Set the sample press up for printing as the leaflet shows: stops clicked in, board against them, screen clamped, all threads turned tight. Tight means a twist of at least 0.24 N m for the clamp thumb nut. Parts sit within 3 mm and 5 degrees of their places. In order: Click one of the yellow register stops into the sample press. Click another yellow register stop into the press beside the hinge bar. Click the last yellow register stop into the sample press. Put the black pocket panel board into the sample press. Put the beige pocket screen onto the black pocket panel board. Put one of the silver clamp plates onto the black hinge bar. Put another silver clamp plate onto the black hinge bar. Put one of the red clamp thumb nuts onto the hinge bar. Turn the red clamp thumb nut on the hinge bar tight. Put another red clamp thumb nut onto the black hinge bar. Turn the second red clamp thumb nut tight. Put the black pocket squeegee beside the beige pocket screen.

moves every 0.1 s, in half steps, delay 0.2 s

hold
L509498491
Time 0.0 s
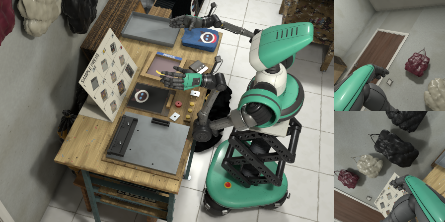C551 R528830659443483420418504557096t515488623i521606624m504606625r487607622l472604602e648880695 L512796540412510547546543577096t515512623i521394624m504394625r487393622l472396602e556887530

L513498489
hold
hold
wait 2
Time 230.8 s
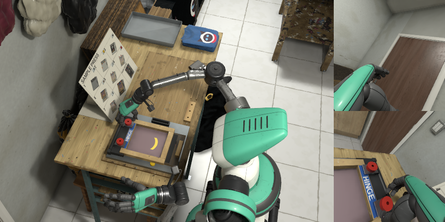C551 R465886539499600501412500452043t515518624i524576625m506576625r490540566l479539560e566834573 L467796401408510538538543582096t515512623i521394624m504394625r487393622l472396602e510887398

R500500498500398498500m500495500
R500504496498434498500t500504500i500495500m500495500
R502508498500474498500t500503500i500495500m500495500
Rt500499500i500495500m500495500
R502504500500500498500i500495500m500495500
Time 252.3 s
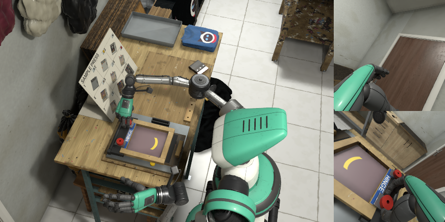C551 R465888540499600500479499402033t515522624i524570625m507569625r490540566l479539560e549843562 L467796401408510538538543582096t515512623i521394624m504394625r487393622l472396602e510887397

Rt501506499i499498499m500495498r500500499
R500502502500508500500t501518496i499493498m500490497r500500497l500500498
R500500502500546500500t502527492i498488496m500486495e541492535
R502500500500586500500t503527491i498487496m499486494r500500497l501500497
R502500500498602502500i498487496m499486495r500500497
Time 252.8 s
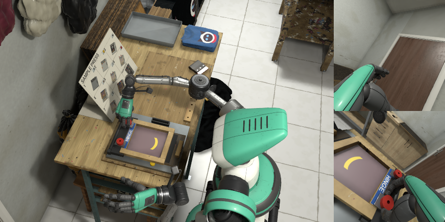C551 R465888540499600500479500402030t515523624i524567625m506568625r490540566l479539560e550844562 L467796401408510538538543582096t515512623i521394624m504394625r487393622l472396602e510887397

R502498498498600504500t504526492r500500497l501501497e567474539
R500498498498596502500i498486496m500485495r500500497
R500498498498592502500r500500497l500500498
R500498498498590502500l500500498
R500498496498592502500m500485494r500501497l500500498
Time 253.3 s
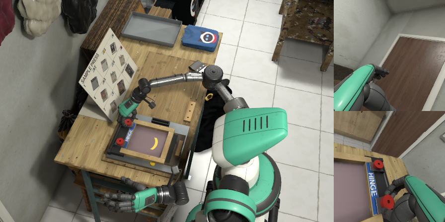C551 R465888540500600500412500452027t514525624i524567625m506567625r490540561l479540555e566838573 L467796401408510538538543582096t515512623i521394624m504394625r487393622l472396602e510887397

R500498496500594502500
R500498496500600502500l500501499
R498496498500608502500
R498496498500612502500r499501499l500501499
R498496498500610502500t504522494i498489497m499487495
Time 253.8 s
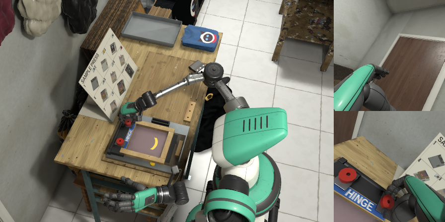C551 R465889540500600499406500535027t514525624i524567625m506567625r491541557l479540552e564833571 L467796402408510538538543582096t515512623i521394624m504394625r487393622l472396602e510887397

R498494498502584502500t501510498i499495499m500495498e438492447
R498492498502546500500t500500499i500501500m500501500r501499501l500500501
R498490498502508500500t500499500i500501500
R500490498500476500500t501499500i500502500m500501500
R502492498500440500500t501499500i500502500m500502500
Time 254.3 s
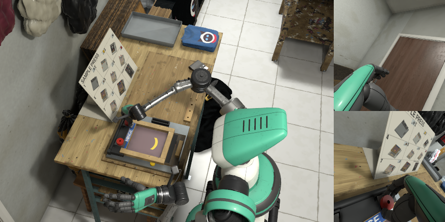C551 R464889540499600500459500591029t513524624i524567625m506568626r490541557l478541552e549831560 L467796401408510538538543582096t515512623i521394624m504394625r487393622l472396602e510887397

R502498498502410498500t501497500i500504500m500504500l500499500e558504548
R504500498502396498500t501495500i500506500m500507499r499500503l501498503
R504500498500392498500m500505499r499499504l501499504
R504500500500396500500i500503500e555516534
R502500502500402500500r500500505l500500502
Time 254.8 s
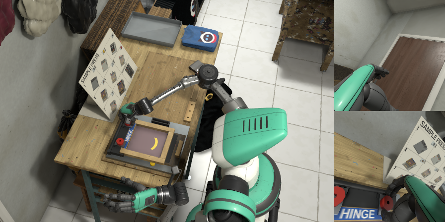C551 R464887540500600500421500561036t514521624i524571625m506572626r491541558l478540553e560832569 L467796401408510538538543582096t515512623i521394624m504394625r487393622l472396602e510887397

R502500502500406500500i500501500l500500502
R502502502498408500500
R500502502498408498500r500500502l500500502
R500502502500404498500e461538483
R500500500500398498500t501502500i500498500m500498500
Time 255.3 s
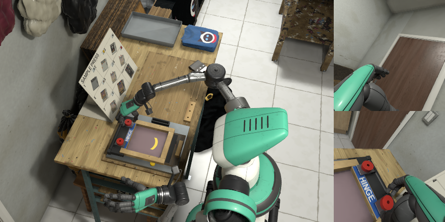C551 R465887540500600501406500467043t514517624i524576625m506576625r490540565l479539558e568838574 L468796401408510538538543582096t515512623i521394624m504394625r487393622l472396602e511887397

R500500500500394498500t501505500i500495500m500496500l500500501
R500500500500400498500m500496500
R502504498500436498500i500495500m500496500
R502506498500474498500t500503500i500495500m500496500
R502504500i500495500m500496500
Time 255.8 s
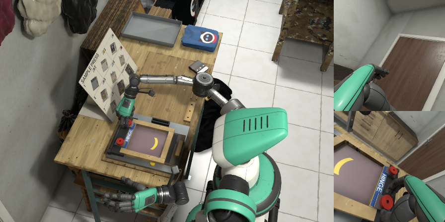C551 R465887540499600500468500405036t515521624i524572625m506573625r490540566l478539560e552845564 L467796402408510538538543582096t515512623i521394624m504394625r487393622l472396602e511887397

Rt500503500i500495500m500496500
Rt500499500i500499500m501500500
Rt501510498i499495498m500496498r500500499l501500499
R500502502500508500500t502521495i498490497m500491497r500500497l501500497
R500502502500542502500t503532489i498484495m499485494e539496535
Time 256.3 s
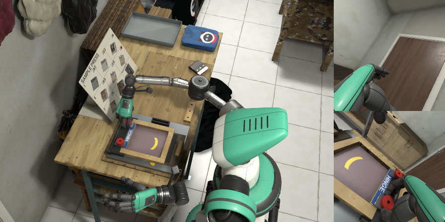C551 R465888540499600500480500402031t515522624i524567626m506569625r490540566l478539560e549845561 L467796401408510538538543582096t515512623i521394624m504394625r487393622l472396602e511887397

R500500500500578502500t503532488i498483495r500500497l501500497
R502500500498596502500t503533488i498482494m500484494r500500497l500500498
R500500498498600502500t504532488m500484494r500500497l500500498e572480542
R500500498498598502500r500500497l500500498
R500500498498594502500t506532488r500500497l500501498
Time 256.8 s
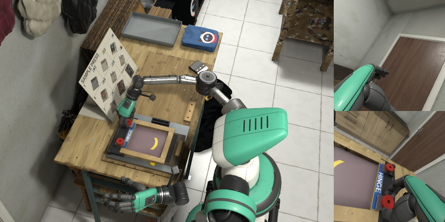C551 R465888540500600501437500422026t514526624i525566625m506568625r490540562l479539556e560844570 L468796401408510538538543582096t515512623i521394624m504394625r487393622l472396602e510887397

R500498498498592502500
R498498498498592502500t508532488r500501498l500501498
R498498498500592502500e481474487
R498498498500594502500t511532488m499483493l500501498
R498496500500596502500t513532488r499501499
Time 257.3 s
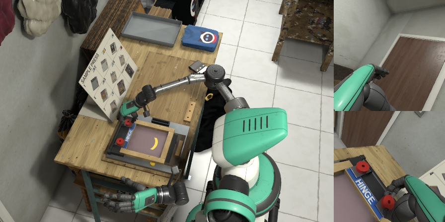C551 R465888540500600499400500497026t511526623i525566625m506568625r491540558l479540553e567838574 L467796401408510538538543582096t515512623i521394624m504394625r487393622l472396602e510887397

R498496500502596502500e443484462
R498496502502570500500t516532488r499501499
R500496502502534500500t519532488m499482493r500502499
Rt521533488
Rt522533487i495485495
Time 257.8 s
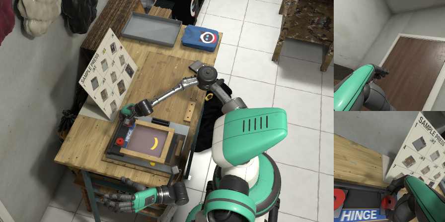C551 R464889539499600499427500568024t505527623i526563625m506568625r490541557l478541551e557834567 L467796401408510538538543582096t515512623i521394624m504394625r487393622l472396602e510887397

hold
R500496502500510500500t523533486i495484494
R500496502500522500500
R500496502500528500500t524534486
R500496502500530500500
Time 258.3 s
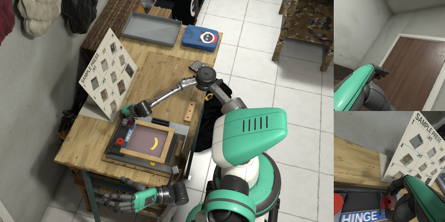C551 R464889540499600500430500572024t506527623i524564625m505568625r490543556l478541551e556834566 L467796401408510538538543582096t515512623i521394624m504394625r487393622l472396602e510887397

R500496502500522500500
hold
hold
R500496500502496500500t514523493i498489496m500488495
R500496500502488500500t504505499i499497499m500497499
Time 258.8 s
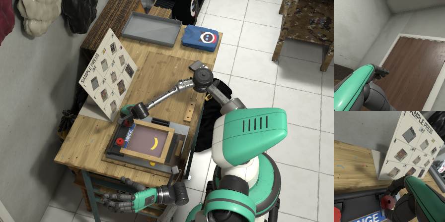C551 R464889540499600500443500582025t506526623i524564625m505568625r490543556l478541551e552834563 L467796401408510538538543582096t515512623i521394624m504394625r487393622l472396602e510887397

R500496500500490500500t500499500i500501500m500501500
R500494500t500499500i500502500m500502500
Rt500499500i500502500m500502500
R502492500t501499500i500502500m500503500
R502478500t503494500i500507500m500507500r500499502l500499501
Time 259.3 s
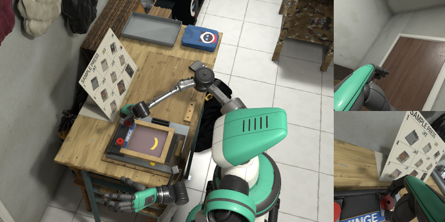C551 R464888540499600500438500578029t506523623i524566625m505569625r490543556l478541551e554834565 L467796402408510538538543582096t515512623i521394624m504394625r487393622l472396602e510887397

R500462500t506491500i500510500m500509500r500500504l501497503e504478498
R500454500t506494501m501505500r500499503l501498505
R502456498t505498501r500498506
R502474498t503500501i499501500r500498505l500500502
Rt502501500r500499505l500501503
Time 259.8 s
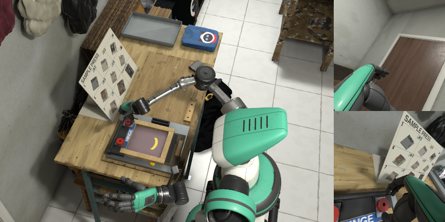C551 R464881540499600500438499578046t511516624i524576625m506578625r490542559l479539554e554831564 L467796402408510538538543582096t515512623i521394624m504394625r487393622l472396602e511887397

Rr500500502
Rr500500502l500500503
hold
hold
hold
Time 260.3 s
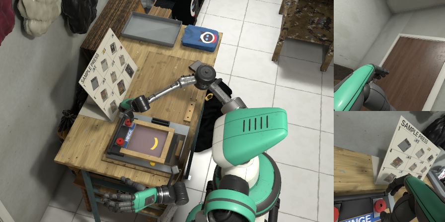C551 R464878540499600500438500578046t514517624i523577625m506578625r490540566l478539559e554830564 L467796401408510538538543582096t515512623i521394624m504394625r487393622l472396602e511887397

R500500498
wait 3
B500499500
B499495501
B498490503
B497484504
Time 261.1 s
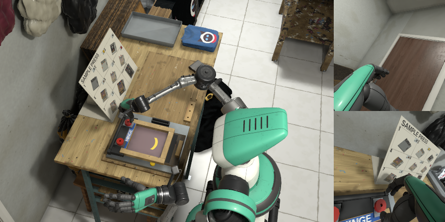C551 R464878540499600500438500578046t514517624i523577625m506578625r490540566l478539559e554830564 L467796401408510538538543582096t515512623i521394624m504394625r487393622l472396602e511887397

B496477505
B495472507
B494467508
B493462509
B492458510
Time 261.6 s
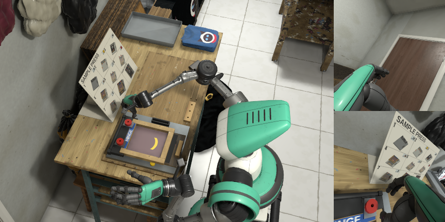C551 R467878548499600500436500577046t514517624i523577625m506578625r490540566l478539559e556830572 L473796409407510536536543582096t515512623i521394624m504394625r487393622l472396602e516887405

B491454511
B491450511
B491447512
B490445513
B489442514
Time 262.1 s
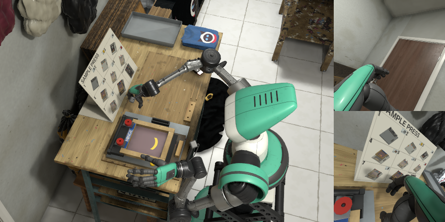C551 R474878565499600500433500575046t514517624i523577625m506578625r490540566l478539559e562830592 L485796427406510532533543584096t515512623i521394624m504394625r487393622l472396602e527887423

R502498500 B489441514
B489441514
B490441514
B490440514
B489441513
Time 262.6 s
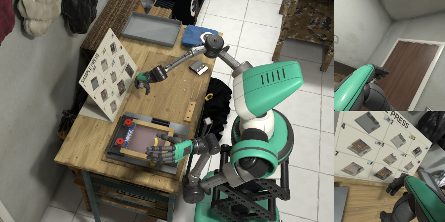C551 R482878587499600500430500571046t514517624i523577625m506578625r490540566l478539559e568830618 L500796450404510527529543585096t515512623i521394624m504394625r487393622l472396602e542887448

B489443513
B490446513
B491449512
B491452511
B492455511
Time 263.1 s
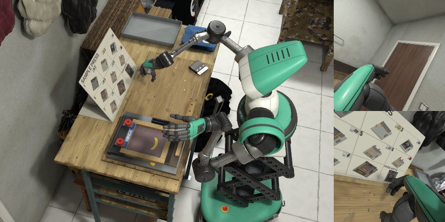C551 R488878609499600500426500568046t514517624i523577625m506578625r490540566l478539559e572830645 L513796474403510523525543587096t515512623i521394624m504394625r487393622l472396602e555887473

B493459510
B494464508
B494469507
B495474506
B496480505
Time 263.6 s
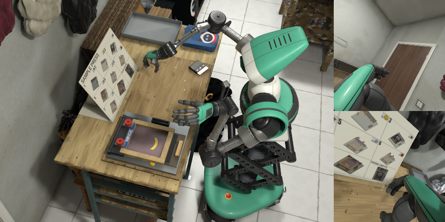C551 R491878625499600500424500565046t514517624i523577625m506578625r490540566l478539559e574830665 L520796490402510519522543587096t515512623i521394624m504394625r487393622l472396602e563887493

B497486503
B498492502
hold
B500499500
B500498500
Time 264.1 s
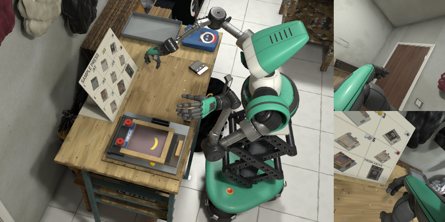C551 R493878632499600499423500564046t514517624i523577625m506578625r490540566l478539559e575830674 L524796497402510518520543588096t515512623i521394624m504394625r487393622l472396602e567887501

B500497501
B499497501
B499496501
B499495501
B499494501
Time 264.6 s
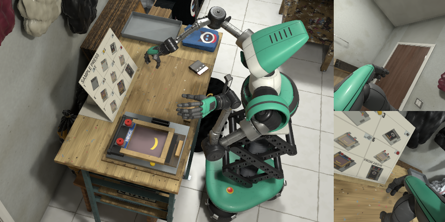C551 R493878632499600500423500564046t514517624i523577625m506578625r490540566l478539559e575830675 L524796498402510518520543588096t515512623i521394624m504394625r487393622l472396602e568887502

B499494501
B499493502
B498492502
B498491502
B498491502
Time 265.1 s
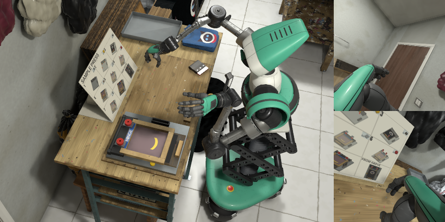C551 R493878635499600500423500563046t514517624i523577625m506578625r490540566l478539559e576830677 L526796501402510517520543588096t515512623i521394624m504394625r487393622l472396602e569887505

B498490503
B498490503
B498490502
B498489502
B498489503
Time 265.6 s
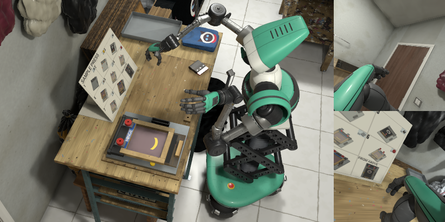C551 R494878639499600500422500563046t514517624i523577625m506578625r490540566l478539559e576830682 L528796505402510516519543588096t515512623i521394624m504394625r487393622l472396602e571887510

B498489503
B498489502
B498489502
B498490502
B498490503
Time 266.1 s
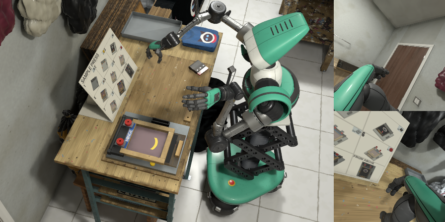C551 R495878643499600500421500562046t514517624i523577625m506578625r490540566l478539559e576830687 L530796509402510515518543588096t515512623i521394624m504394625r487393622l472396602e572887515

B498490503
B498491502
B499491502
B499491502
B498492502
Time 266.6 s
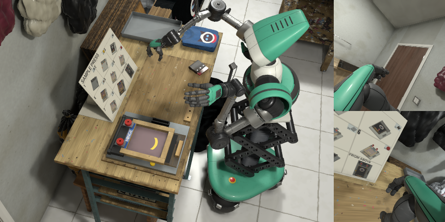C551 R495878647499600500421500561046t514517624i523577625m506578625r490540566l478539559e577830692 L531796514402510514517543588096t515512623i521394624m504394625r487393622l472396602e574887519

B498493501
B499494501
B499495501
B499495501
B499496501
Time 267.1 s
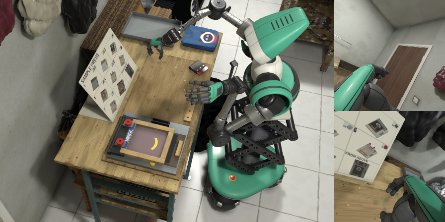C551 R496878650499600500421500561046t514517624i523577625m506578625r490540566l478539559e577830695 L533796517401510514517543589096t515512623i521394624m504394625r487393622l472396602e575887523

B500497501
hold
hold
hold
hold
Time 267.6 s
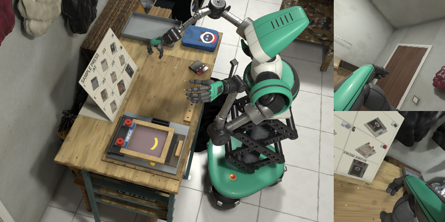C551 R496878651499600500420500561046t514517624i523577625m506578625r490540566l478539559e577830697 L533796518401510514517543589096t515512623i521394624m504394625r487393622l472396602e576887525

hold
hold
hold
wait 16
R516498503504514498500t501496500i500504500m500503500
R533496505507528493500t501490500i500509500m500509500
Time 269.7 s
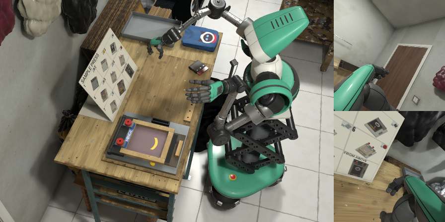C551 R496878651499600500420500561046t514517624i523577625m506578625r490540566l478539559e577830697 L533796518401510514517543589096t515512623i521394624m504394625r487393622l472396602e576887524

R539494505507534491500t500486500i500514500m500514500
R541496505507536491500t500483500i500516500m500517500
R541496505507536489500t500483500i500516500m500517500
R541496507507536487500i500509501m500511500e490480479
R539498507507536487500i500505500e496466474
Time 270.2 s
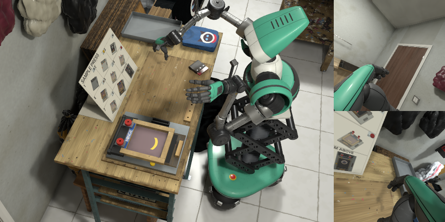C551 R505877652506600505439500579080t515499624i523595626m506595625r490540566l478539559e575828694 L533796518401510514517543589096t515512623i521394624m504394625r487393622l472396602e576887524

R539496507507536489500e498460474
R541496509505536488500e500462476
R541496509505536488500e502464478
R539498509505536488500e504466480
R539498509503536488500e502468478
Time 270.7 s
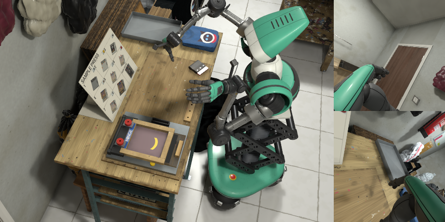C551 R516877654519598506467500595096t515491624i524602625m506603625r490540566l478539559e574821688 L533796518401510514517543589096t515512623i521394624m504394625r487393622l472396602e576887525

R541500509501538486500e505472482
R541500509501536486500e505478488
R539502511499536486500e504488496
R539502511499536488500e504490498
R541504511499536488500e508486499
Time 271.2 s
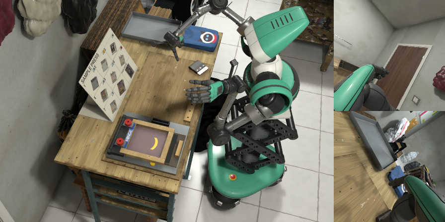C551 R527877656531595500500500600096t515491624i524602625m506603625r490540566l478539559e575813684 L533796518401510514517543589096t515512623i521394624m504394625r487393622l472396602e576887524

R541504509497536486500e510486503
R541502509497536486500e511490507
R541504511495536486500e511494513
R541506511495534488500e514498521
R541506511495534488500e516502529
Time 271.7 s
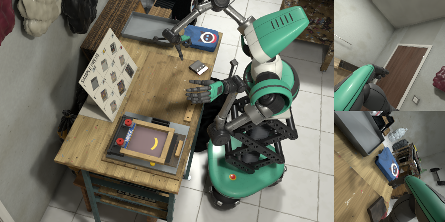C551 R537877658539591488530500595096t515491624i524602625m506603625r490540566l478539559e578810685 L533796518401510514517543589096t515512623i521394624m504394625r487393622l472396602e576887524

R543508511493536489500e519504533
R543508511491536489500e521512540
R543512511491536489500e524522548
R541516511493534491500e524524548
R529530510495524492500e515522533
